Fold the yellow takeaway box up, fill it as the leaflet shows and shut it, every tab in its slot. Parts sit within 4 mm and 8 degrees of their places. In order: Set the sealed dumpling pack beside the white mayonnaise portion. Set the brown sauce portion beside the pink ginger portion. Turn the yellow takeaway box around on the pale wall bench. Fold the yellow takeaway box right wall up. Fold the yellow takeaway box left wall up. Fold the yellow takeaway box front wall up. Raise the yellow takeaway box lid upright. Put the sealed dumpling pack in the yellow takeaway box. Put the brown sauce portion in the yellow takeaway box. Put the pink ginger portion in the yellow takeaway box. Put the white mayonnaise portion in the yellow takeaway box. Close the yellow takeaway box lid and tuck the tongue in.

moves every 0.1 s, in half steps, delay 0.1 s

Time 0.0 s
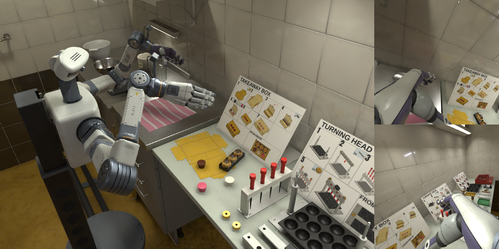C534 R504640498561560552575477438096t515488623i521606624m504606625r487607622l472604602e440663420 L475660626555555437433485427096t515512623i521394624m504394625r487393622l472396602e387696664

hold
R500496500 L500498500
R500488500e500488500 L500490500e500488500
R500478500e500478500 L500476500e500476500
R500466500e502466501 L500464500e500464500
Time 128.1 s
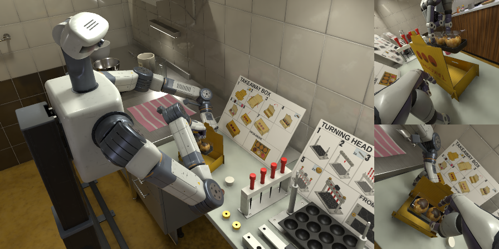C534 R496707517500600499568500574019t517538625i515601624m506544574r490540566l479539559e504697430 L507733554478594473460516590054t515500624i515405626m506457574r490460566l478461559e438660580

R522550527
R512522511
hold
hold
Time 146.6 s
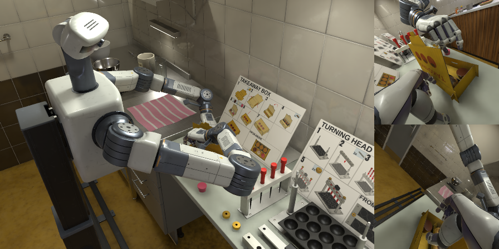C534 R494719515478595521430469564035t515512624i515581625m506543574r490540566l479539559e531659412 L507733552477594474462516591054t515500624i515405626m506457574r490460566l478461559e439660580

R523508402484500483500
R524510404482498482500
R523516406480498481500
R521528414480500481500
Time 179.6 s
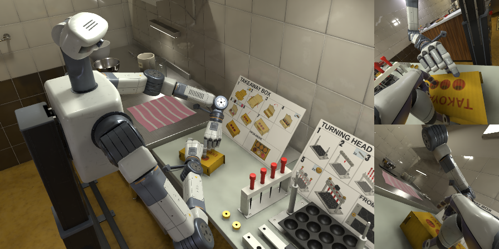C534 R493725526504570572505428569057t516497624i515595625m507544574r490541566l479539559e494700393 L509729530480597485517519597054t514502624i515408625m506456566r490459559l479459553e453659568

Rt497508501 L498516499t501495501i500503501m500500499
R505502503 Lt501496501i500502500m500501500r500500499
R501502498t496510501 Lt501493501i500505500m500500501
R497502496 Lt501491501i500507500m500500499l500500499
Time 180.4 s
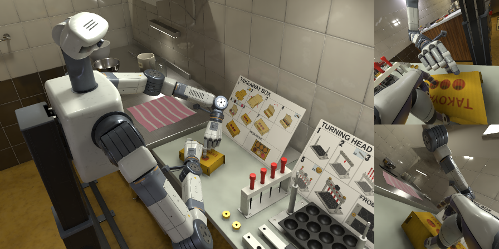C534 R491724524504569572505428569050t513504625i515595625m507544574r490541566l479539559e493701391 L509729530480597485517519597054t514501625i515408626m506455564r490457557l478459552e453659568

R480494477t501500500 L498506499t501497500i500502500m500501503r500501503l501500502
R480494478t502495499 L498504499t501493501i500507501
R487496487t502494499 Lt501494501i500505501m500500501r499500500
Li500505500
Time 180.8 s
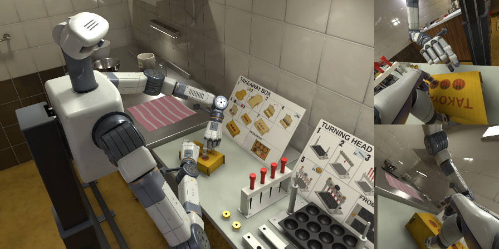C534 R488723521504569572505428569051t514503625i515595625m507544574r490541566l479539559e491700388 L509729530480597485517518597053t514501625i515408626m506456567r490458560l479459554e453658568

L500504500r500501500
Lt501492500i500507500r501500500
Lt501494501i500506501
Lt501496500i500504500
R502488496t501489499i500510499 L502492501t501498501i500502501m500500501
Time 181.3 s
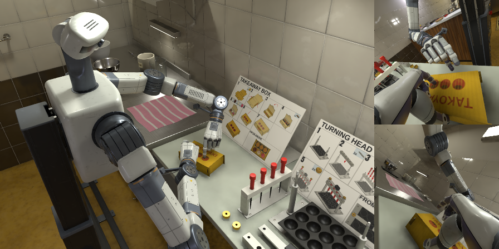C534 R488723520504569572505428569054t515500624i515595625m507544574r490541566l479539559e491700387 L509729530480597486517518597053t514500625i515408625m506456567r490458559l479459554e453658568

R504468488t501488499i500511499 L504474504t501504500i500496500m500500503r499500502l501501502e503478508
R508448479 L504454511t501511499i500487499m500500506r500501505l501502503
R511436474 L497444519t500513498i500486498m500500506r500500504l500501502
R521430468 L478444531r500500503l500500502
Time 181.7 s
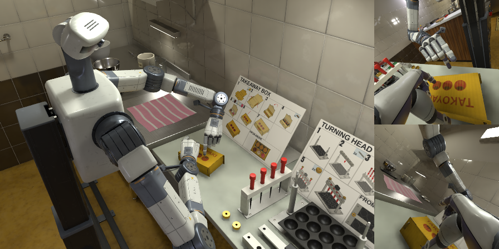C534 R489715517504569572505428569071t515488623i515604624m507544574r490541566l479539559e497695384 L509722531480597486517517597067t515509624i515397625m506456572r490459563l479461557e452654571

R535426462 L455450549r500500502l500500502
R544424457 L438458561e436468564
R545424455 L434462565l500500502e431466561
R537438463 L432462564r500501501e429466556
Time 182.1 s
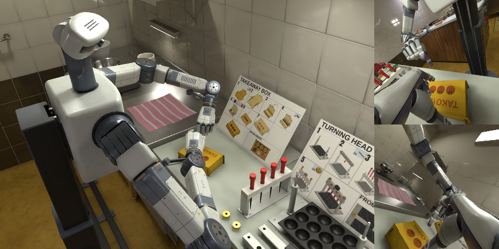C534 R497700509504570572505428569071t515488623i515604624m507544574r490541566l479539559e506681376 L499713542480597487517517597071t515512623i515395624m506456574r490459565l479461559e441647583

R520466479 L430462563l500500501e425472552
L445468551e441478537
L470484528
L491496509
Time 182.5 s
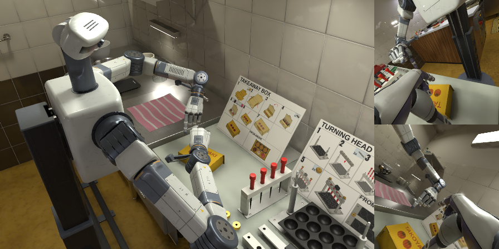C534 R499696506504569572505428569071t515488623i515604624m507544574r490541566l479539559e508676373 L488707552480597486517517597072t515512623i515395624m506456574r490460566l479461560e430643590

hold
hold
hold
R500500500
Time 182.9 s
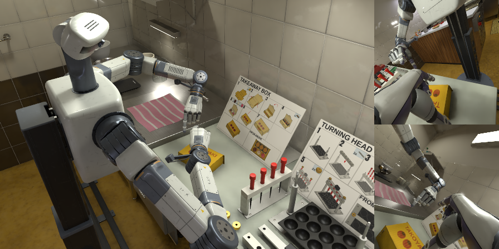C534 R499696506504569572505428569071t515488623i515604624m507544574r490541566l479539559e508676373 L489707551480597486517517597072t515512623i515395624m506456574r490460566l479461560e430643590

hold
L500500500
hold
hold
hold
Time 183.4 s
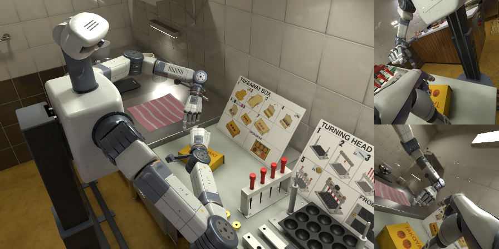C534 R499696506504569572505428569071t515488623i515604624m507544574r490541566l479539559e508676373 L488707552480597486517517597072t515512623i515395624m506456574r490460566l479461560e430643590

hold
hold
hold
hold
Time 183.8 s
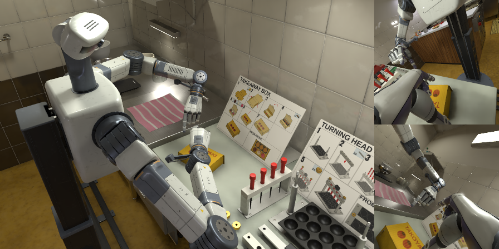C534 R499696506504569572505428569071t515488623i515604624m507544574r490541566l479539559e508676373 L488707552480597486517517597072t515512623i515395624m506456574r490460566l479461560e430643590

hold
hold
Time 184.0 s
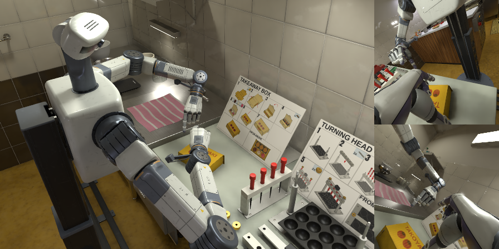C534 R499696506504569572505428569071t515488623i515604624m507544574r490541566l479539559e508676373 L488707552480597486517517597072t515512623i515395624m506456574r490460566l479461560e430643590

hold
hold
hold
hold
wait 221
done
